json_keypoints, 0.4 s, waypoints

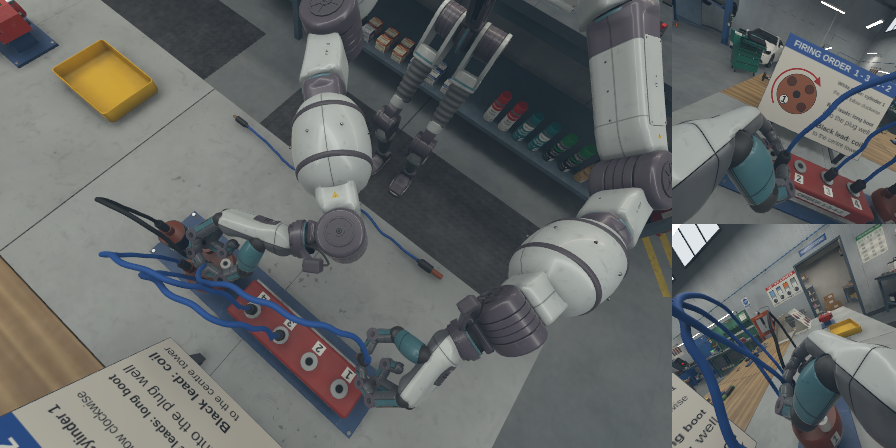R 1038 20 188, 87 -21 -44, -13 -97 21, 0, tips 25 48 132, 29 68 135, 9 55 79. L 973 331 138, 33 -73 -59, -90 -44 4, 6, tips 25 -39 133, 27 -75 135, 9 -56 78. Base. Camera 994 231 719, -31 -16 -94, -64 77 8
{"right": {"points": [933.6, 45.4, 241.5, 1039.4, 30.1, 186.1, 1036.8, 10.7, 190.2], "thumb": [25.1, 47.6, 132.5], "index": [28.6, 67.5, 134.7], "middle": [8.6, 55.4, 78.8]}, "left": {"points": [933.1, 418.7, 209.0, 961.6, 325.0, 138.4, 984.8, 336.4, 137.3], "thumb": [24.6, -39.3, 132.5], "index": [26.9, -75.1, 135.4], "middle": [8.9, -56.0, 78.1]}, "base": [0.0, 0.0, 0.000]}

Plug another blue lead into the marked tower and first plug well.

{"right": {"points": [918.5, 30.2, 253.3, 1022.7, 21.8, 193.6, 1020.3, 2.0, 195.5], "thumb": [26.4, 63.9, 123.2], "index": [30.5, 51.6, 125.7], "middle": [8.6, 55.3, 78.6]}, "left": {"points": [933.1, 418.2, 209.2, 964.2, 325.9, 138.4, 982.1, 334.7, 137.6], "thumb": [25.1, -44.7, 130.9], "index": [27.7, -69.8, 132.6], "middle": [8.9, -56.1, 78.0]}, "base": [0.1, -0.2, 0.000]}
